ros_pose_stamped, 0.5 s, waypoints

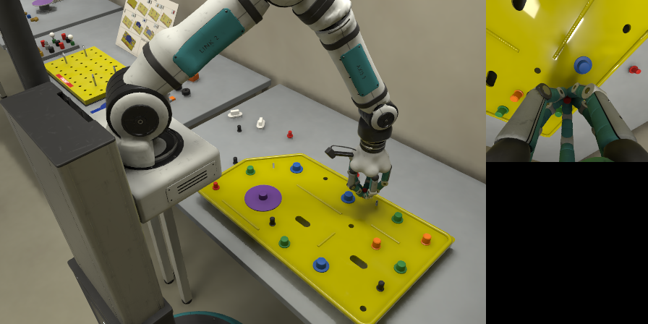R 524 -237 71, 1 0 -100, 95 -30 1, 8, tips 0 -12 146, 12 -4 146, 8 10 146, -7 10 146, -12 -3 146. Base. Camera -239 -686 885, 48 60 -64, 75 -66 -6
pose: {position: {x: 0.5241, y: -0.2366, z: 0.0705}, orientation: {x: 0.808, y: 0.590, z: 0.003, w: 0.002}}
gripper: {position: 0.0083}
thumb: {thumb_x: 0.0000, thumb_y: -0.0119, thumb_z: 0.1456}
index: {index_x: 0.0121, index_y: -0.0043, index_z: 0.1455}
middle: {middle_x: 0.0076, middle_y: 0.0099, middle_z: 0.1463}
ring: {ring_x: -0.0068, ring_y: 0.0100, ring_z: 0.1462}
little: {little_x: -0.0117, little_y: -0.0035, little_z: 0.1458}
base: {forward: 0.0000, left: 0.0000, turn_left: 0.000}

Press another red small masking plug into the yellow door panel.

pose: {position: {x: 0.4560, y: -0.2565, z: 0.0696}, orientation: {x: 0.808, y: 0.589, z: 0.000, w: 0.000}}
gripper: {position: 0.0000}
thumb: {thumb_x: 0.0000, thumb_y: 0.0002, thumb_z: 0.1385}
index: {index_x: -0.0049, index_y: 0.0018, index_z: 0.1337}
middle: {middle_x: -0.0045, middle_y: -0.0061, middle_z: 0.1325}
ring: {ring_x: 0.0042, ring_y: -0.0070, ring_z: 0.1322}
little: {little_x: 0.0062, little_y: 0.0022, little_z: 0.1339}
base: {forward: 0.0001, left: 0.0000, turn_left: 0.000}
